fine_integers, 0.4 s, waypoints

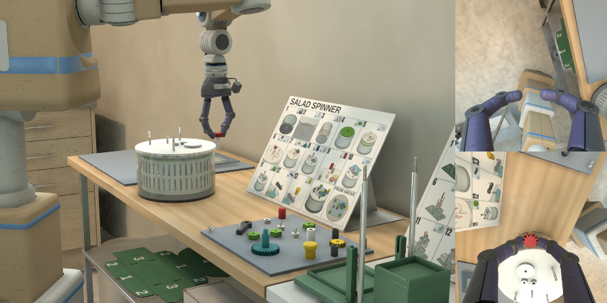R 333 -429 193, 0 -1 -100, -78 63 0, 17, tips 0 -18 146, 0 15 146. L 481 176 252, -2 2 -100, 32 -95 -2, 26, tips 0 22 130, 0 -21 130. Base. Camera -1344 -745 500, 96 17 -21, 17 -99 -1
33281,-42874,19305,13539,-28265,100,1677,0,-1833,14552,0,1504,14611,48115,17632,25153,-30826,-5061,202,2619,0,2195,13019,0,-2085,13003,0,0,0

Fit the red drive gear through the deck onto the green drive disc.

40461,-32270,20982,22245,-22088,7,304,0,-667,14102,0,-281,13898,48092,17578,25176,-30846,-5067,210,2696,0,2248,12961,0,-2112,13016,-3,-17,9
